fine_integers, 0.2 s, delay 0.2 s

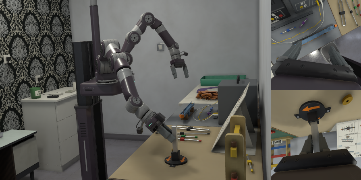R 495 -607 106, 76 -7 -65, 9 100 0, 23. L 438 276 266, 25 -34 -91, -67 -73 9, 94. Base. Camera 701 -1926 535, -26 95 -16, 97 25 -6
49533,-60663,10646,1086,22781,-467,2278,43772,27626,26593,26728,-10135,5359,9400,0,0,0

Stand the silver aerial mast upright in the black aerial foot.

49543,-60617,7953,1122,22875,-452,0,43829,27565,26590,26734,-10138,5350,9400,4,2,1
